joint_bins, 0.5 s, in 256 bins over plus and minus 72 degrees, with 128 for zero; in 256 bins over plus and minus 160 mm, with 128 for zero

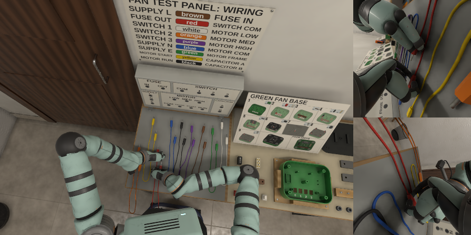R joints 77 27 -83 123 43 -77 42, 377 95 3, 53 0 -85, 0 100 0, 2, tips 15 28 91, 15 47 92, 6 38 52. L joints 121 54 -144 128 139 34 -97, 455 119 2, 53 0 -85, 0 100 0, 0, tips 15 -30 89, 16 -48 91, 6 -38 52. Torso joints 175. Base. Camera 223 -11 1146, 35 5 -93, 14 -99 0

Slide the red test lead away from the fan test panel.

127 127 128 129 127 127 129 0 128 131 125 129 125 126 128 128 128 127 128 128 129 128 130 127 0 127 132 131 127 125 131 128 128 128 128 128 128 128
